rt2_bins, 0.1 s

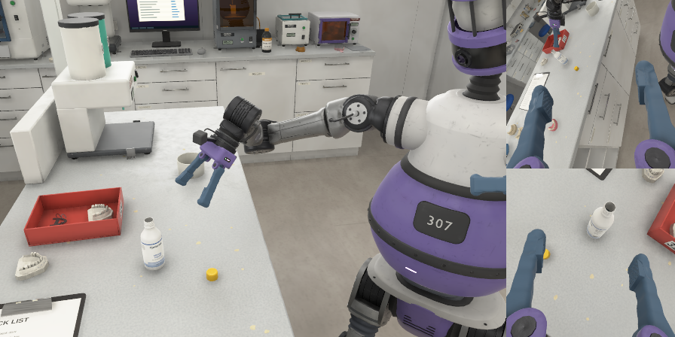R 476 -486 191, 62 -23 -75, -35 -94 0, 100. L 400 90 365, -18 -90 -40, -89 32 -32, 100. Camera 1070 109 687, -72 -51 -47, -58 81 0

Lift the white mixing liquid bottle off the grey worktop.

0 132 122 123 130 131 122 0 128 128 128 128 128 128 0
